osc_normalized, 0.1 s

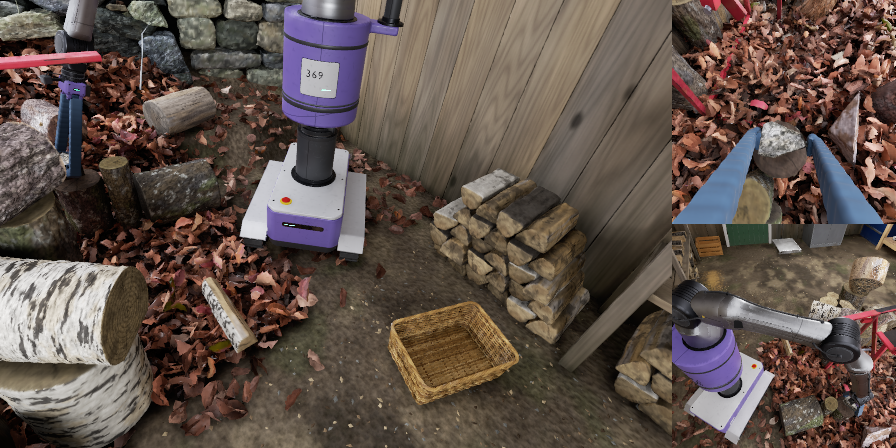R 283 -880 309, 25 -22 -94, -64 -77 1, 108. Camera 1382 108 1100, -78 1 -63, -8 99 12

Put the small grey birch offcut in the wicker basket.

[-0.011, 0.042, 0.114, 0.000, 0.000, 0.000, -0.03]
